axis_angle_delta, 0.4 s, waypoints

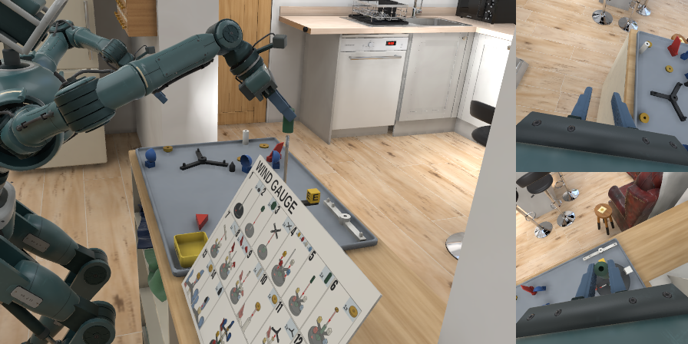R 602 -430 1120, 65 -17 -74, -25 -97 0, 21. L 433 250 967, 68 0 -74, 0 -100 0, 36. Base. Camera 195 -1390 1450, 31 86 -41, 95 -32 4

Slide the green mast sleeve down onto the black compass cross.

right position: 0.0 -0.3 -12.8; rotation: -0.78 -0.52 -0.36 0.1; gripper: 0.0
left position: 0.0 0.0 0.0
